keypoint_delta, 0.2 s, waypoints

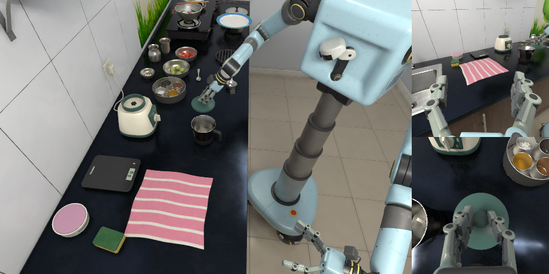R -15 821 980, -58 82 1, 2 -1 100, 27. L 243 731 237, -86 7 51, 52 12 85, 104. Camera 941, 0 75 66, 100 0 0

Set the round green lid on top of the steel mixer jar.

R494461460506501505499501451 L500500500
